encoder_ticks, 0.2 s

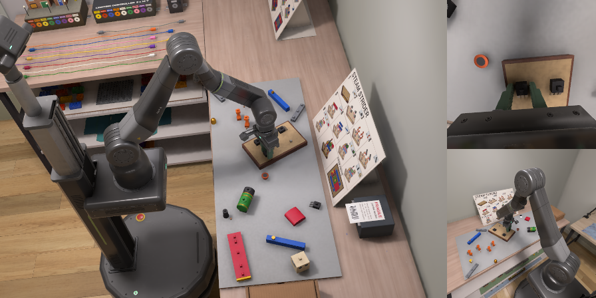R joints -12 49 86 0 46 -15, 574 42 47, -1 0 -100, -44 90 0, 31. Torso joints 477. Base. Camera 524 -1143 1548, -6 63 -77, 99 -5 -12
1913,2600,3026,2048,2568,1883,31,477,0,0,2048

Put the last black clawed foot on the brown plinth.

1912,2598,3027,2048,2569,1884,31,477,0,0,2048
